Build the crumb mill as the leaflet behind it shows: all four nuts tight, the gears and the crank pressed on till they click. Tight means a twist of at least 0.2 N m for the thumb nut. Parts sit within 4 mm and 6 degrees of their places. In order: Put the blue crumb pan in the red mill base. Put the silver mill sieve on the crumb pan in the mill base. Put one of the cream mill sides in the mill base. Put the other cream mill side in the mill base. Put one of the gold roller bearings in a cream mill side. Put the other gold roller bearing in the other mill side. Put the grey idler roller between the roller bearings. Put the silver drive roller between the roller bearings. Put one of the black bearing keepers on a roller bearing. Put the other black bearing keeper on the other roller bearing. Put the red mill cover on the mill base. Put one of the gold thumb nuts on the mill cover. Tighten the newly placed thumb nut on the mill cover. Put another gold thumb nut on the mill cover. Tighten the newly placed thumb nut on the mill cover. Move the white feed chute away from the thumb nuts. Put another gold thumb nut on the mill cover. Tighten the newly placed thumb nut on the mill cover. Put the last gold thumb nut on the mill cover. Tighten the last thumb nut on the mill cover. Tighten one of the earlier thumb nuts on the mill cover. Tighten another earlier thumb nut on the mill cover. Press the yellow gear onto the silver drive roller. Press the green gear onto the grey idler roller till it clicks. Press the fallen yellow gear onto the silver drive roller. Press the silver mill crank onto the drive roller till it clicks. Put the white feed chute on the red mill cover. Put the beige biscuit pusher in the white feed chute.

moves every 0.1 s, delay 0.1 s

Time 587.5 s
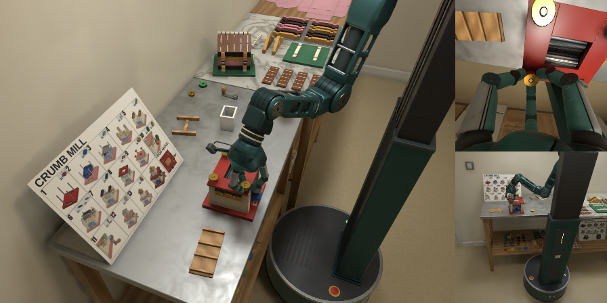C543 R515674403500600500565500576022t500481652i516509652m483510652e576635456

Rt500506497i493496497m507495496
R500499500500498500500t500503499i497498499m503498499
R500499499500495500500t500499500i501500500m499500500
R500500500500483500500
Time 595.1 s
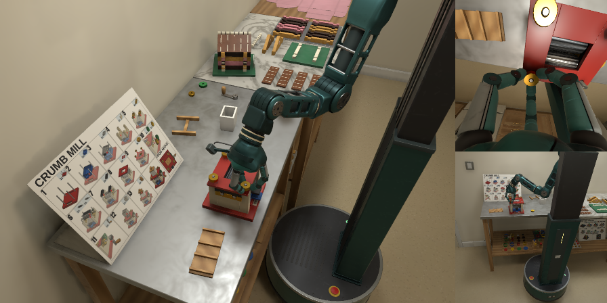C543 R515674403500600500565500576021t500482652i516509652m484510652e576635456

Ri492495496m508495496
Rt500507497i493496496m507495496
R500499500500498500500t500503499i497498499m503498499
R501500500500495500500t500499500i499500500m500500499
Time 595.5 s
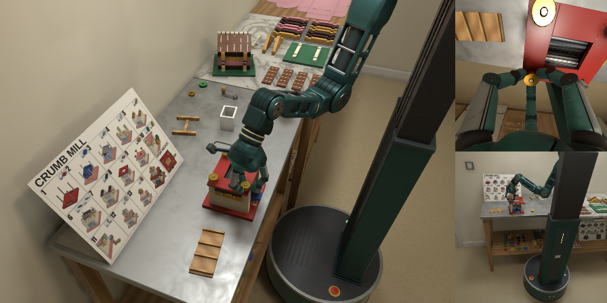C543 R515674403500600500564500577022t500481652i517510652m483510652e576635456

R501500500500483500500t500499500i501500500m499500500
R501500500500467500500t500498500i501501500m499501500
R500500500500456500500i502501499m498501500
R499500500500452500500t500496499i503502499m496502500
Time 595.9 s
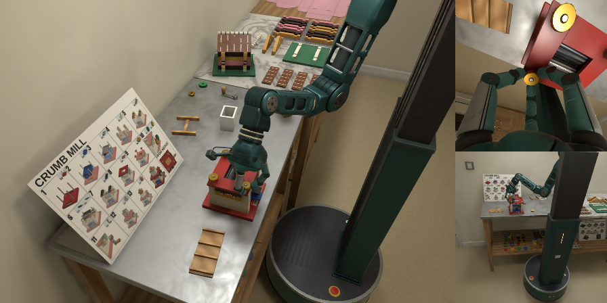C543 R515674403500600500526500597027t500479653i519511653m482511652e572634456

R499500500500452500500i504502499
R500500500500452499500t500502500i500500501m501500501
R500500500500452499500t500505501i494497501m504498501
R499500500500454500500t500507500m503498500
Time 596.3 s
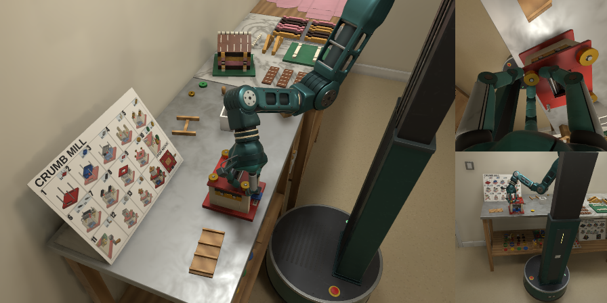C543 R515674403500600500447500585026t500480653i519511653m481511653e563630452

R499500500500484500500t500504499i495497498m506497498
R500500500500523499500t500507496i491495495m510494495
R501500501500544500500t500508496m512493494
R501499501500549500500
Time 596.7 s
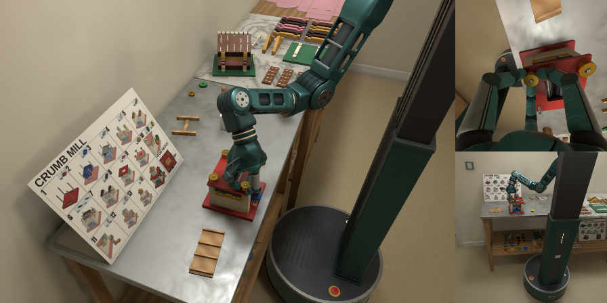C543 R515674403500600500469500595022t500481652i517510652m483510652e565631453

R501499500500549500500t500508496i490495495m512493494
R501499500500549501500t500509496i489494494m512493494
R501499500500549501500t500510496i488493494m513492494
R501499500500548501500t500508497i490494495m511494495
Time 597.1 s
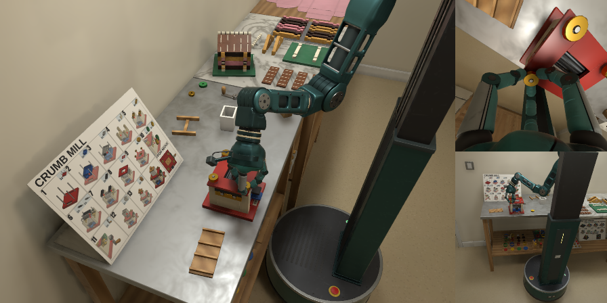C543 R515674403501600500548499588021t500481652i516509652m484509652e573635456

R501499500500531501500t500503499i496498498m505497498
R501499500500509501500t500499500i501500500m499500500
R500499500500485501500i501501500m499501500
R500499500500466500500t500499500i501501500m498501500
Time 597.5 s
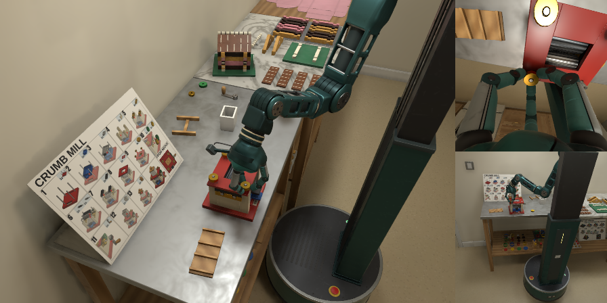C543 R515674403500600500549500587025t500479653i518511652m482510652e575635456

R500500500500456500500t500498500i502501500m498501500
R500500500500453500500t500497499i502501499m497502499
R499500500500452500500i502501500m498501500
R499500500500451500500t500502500i499500500m501499500
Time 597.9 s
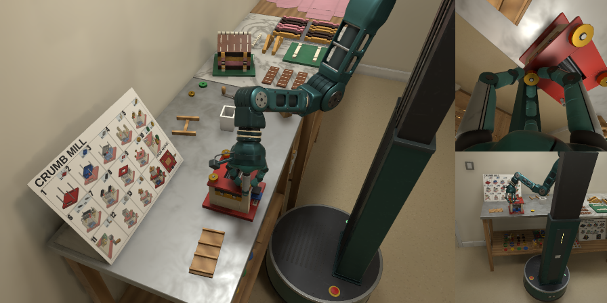C543 R515674403500600500490500599030t500477652i520512652m480512652e568632455

R499500500500451499500t500505501i496498501m503498501
R500499500500454499500t500506501i497498501
R500499500500485500500t500505500i496498500m504498500
R500500500500523500500t500500499i500500499m505497500
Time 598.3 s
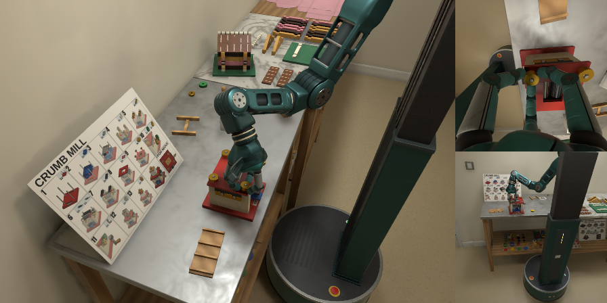C543 R515674403500600500440500580024t500481653i518510653m482511653e561628451

R500500501500544500500t500504498i495497498m506496497
R500500501500549500500t500509496i489494495m511494494
R500500500500549500500t500513494i485491492m514492491
R500500500500549501500m513492493
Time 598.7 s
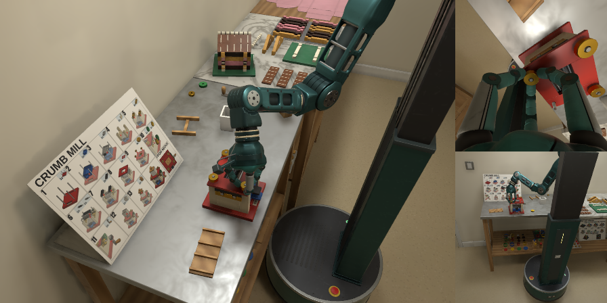C543 R515674403501600501505499600022t500481653i517510652m484509652e569633455

R500500500500549501500i486492493
R500499500499547501500t500510496i489493495m511494495
R500499500499530501500t500504499i495497498m505497498
R500499500500508501500t500499500i501500500m500500499
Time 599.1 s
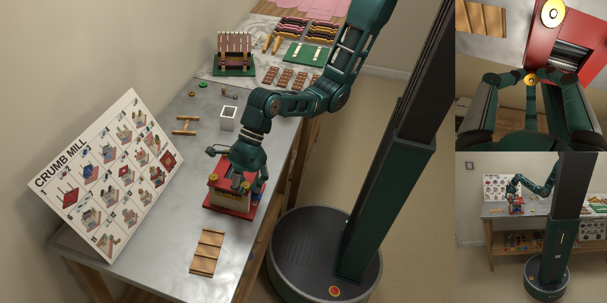C543 R515674403500600500562500578022t500481653i517510652m484509653e576635456

R500499500500485500500t500499500m499500500
R500500500500467500500t500498500i501501500m499501500
R500500500500456500500t500498500i502501500m498501500
R500500500500452500500t500496500i504502500m496502500
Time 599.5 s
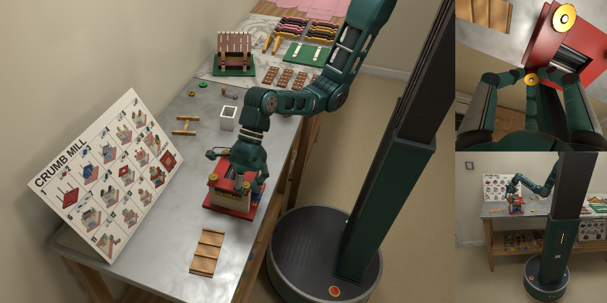C543 R515674403500600500517500599027t500478653i519511653m482511653e572634456

R500500500500452500500
R499500500500452500500t500503500i498499500m502499500
R499500500500451499500t500506500i495497500m504497500
R500500500500454499500t500506500
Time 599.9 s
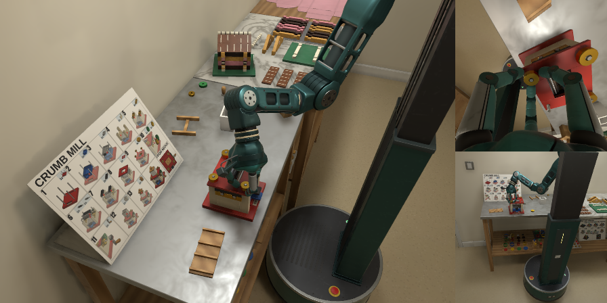C543 R515674403500600500447500585025t500480653i518511653m482510653e563630452

R500500500500485500500t500506500i495497500m505497500
R500500500500523500500t500503499i497498499m502499499
R500499501500543500500t500506497i493496496m508495496
R500500501500549500500t500510495i488493494m513493493
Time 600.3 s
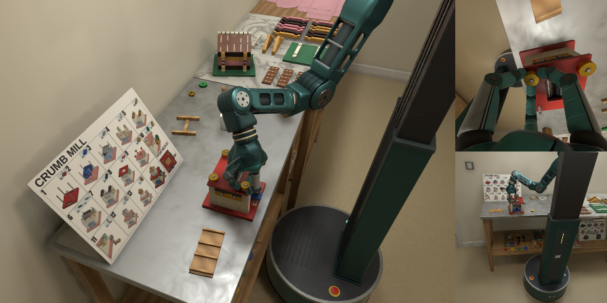C543 R515674403500600500477500597022t500481653i517510653m483510653e565631453

R500500500500550500500t500512494i486492492m514492492
R500499500500550500500
R500499501500549501500
R501499500500548501500t500510495i489494494m511493494
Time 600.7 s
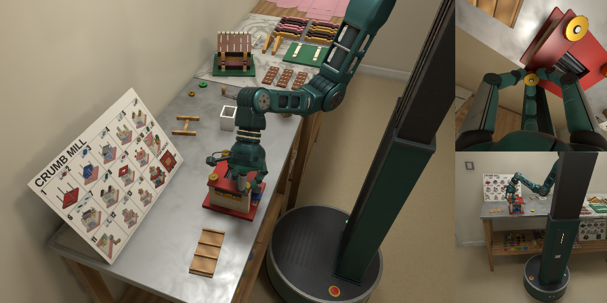C543 R515674403501600501540499592021t500482653i516509652m484509652e573635456

R501499500499531502500t500504498i495497498m505497498
R501499500499509501500t500499500i501500500m499500500
R500499500500485500500t500499500
R500499500501467500500t500499500i501501500m498501500
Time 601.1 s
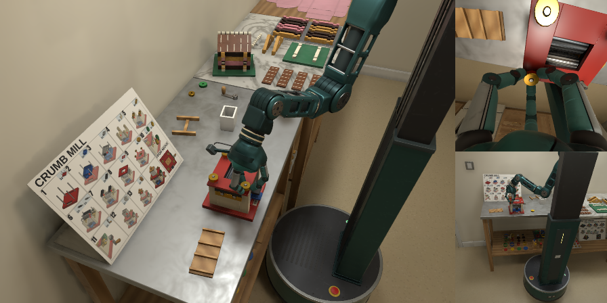C543 R515674403501600500555500584024t500480653i518510653m483510652e575635456

R500499500500457501500t500498500i502501500m498501500
R500500500500453500500t500496500i503502500m496502500
R499500500500451500500t500495500i504502500
R499500500500451500500t500503500i498499500m502499500
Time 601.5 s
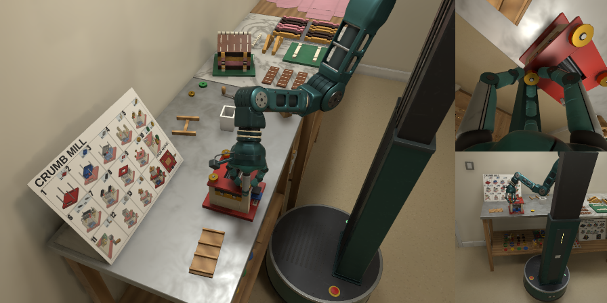C543 R515674403499600500480499598033t500475653i522512653m479512653e568632455

R499500500500452499500t500506500i495497500m504497500
R499500500500454499500
R499499500500484499500t500506500i495497500m505497500
R500499500500523500500t500504498i497498498m503498498
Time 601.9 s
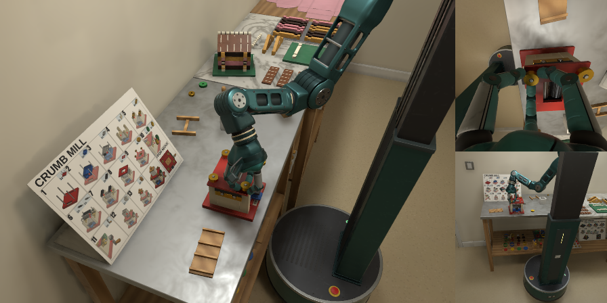C543 R515674403500600500440500580024t500480654i518510653m482511653e560628451

R501500501500544500500t500507496i493496496m509495495
R501500501500549500500t500510495i489494494m513493493
R500500501500549501500t500510495i488493493
R500499500500549501500t500511495i487492493m512493494
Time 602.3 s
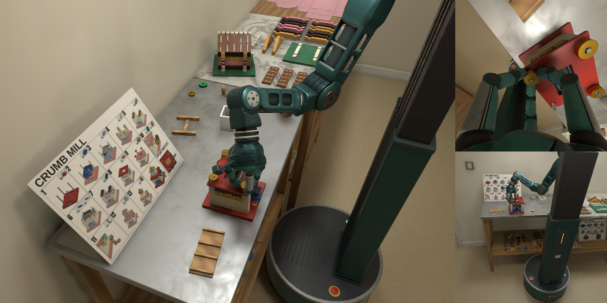C543 R515674403500600501514499599021t500481653i517510652m484509652e569633455

R500499500500549501500t500512494i486492493m513492493
R501499500499548501500
R501498500499533501500
R500499500500513501500t500511495
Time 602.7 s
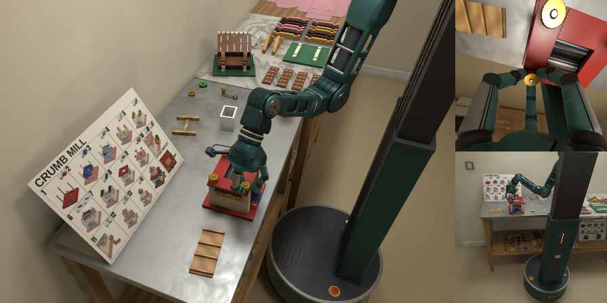C543 R515674403501600500563500577021t500482652i517510652m484509652e576635456

R500499500
hold
hold
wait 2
R501498501
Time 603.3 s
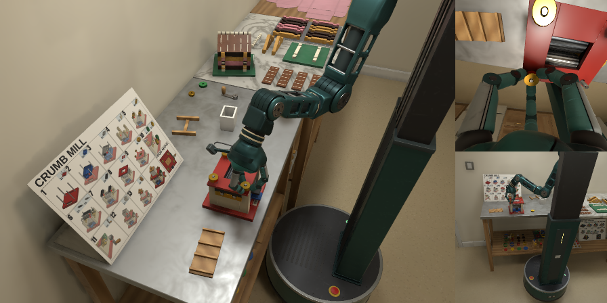C543 R515674403500600500565500576021t500481652i517510652m484509652e576635456

hold
hold
R501498501500498500500t500507497i492495496m508495496
R500499501500494500500t500501500i499499500m501499500
R500499501500479500500t500499500i501500500m499500500
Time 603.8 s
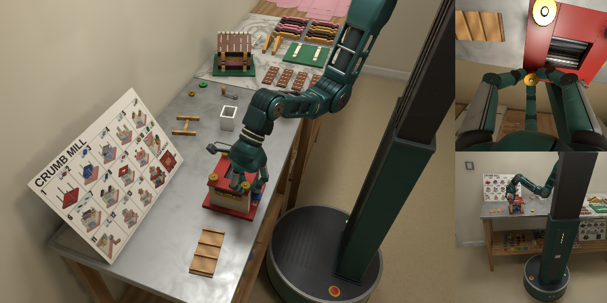C543 R515674403500600500563500578022t500481653i517510652m484509652e576635456

R501499501500464500500t500499500i501501500m499501500
R500500500500456500500t500499499i501501499m499501499
R499500500500453499500t500498499i502501499m498501499
R499500500500451499500t500495500i503502500m497502500
